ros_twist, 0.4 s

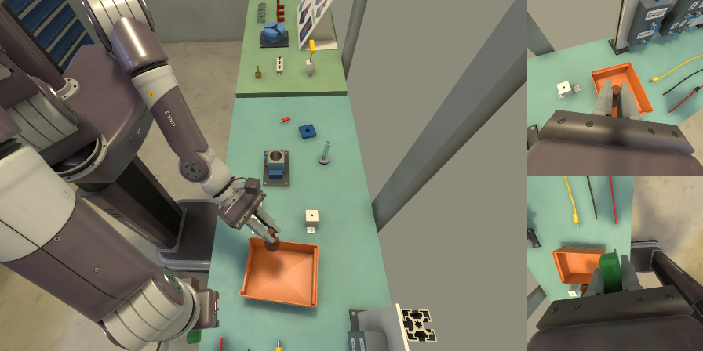R 336 -462 1093, 0 0 -100, -99 -13 0, 24. L 456 -293 1055, 64 -41 -65, -55 -83 -1, 15. Base. Camera 479 -482 1602, -7 53 -85, 100 4 -6

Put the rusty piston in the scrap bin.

right_twist: {linear: {x: 0.000, y: -0.001, z: 0.000}, angular: {x: 0.00, y: 0.00, z: 0.00}}
right_gripper: {position: 0.000}
left_twist: {linear: {x: -0.003, y: -0.058, z: -0.051}, angular: {x: 0.00, y: -0.01, z: -0.10}}
left_gripper: {position: 0.000}
cmd_vel: {linear: {x: 0.000, y: 0.000}, angular: {z: 0.000}}
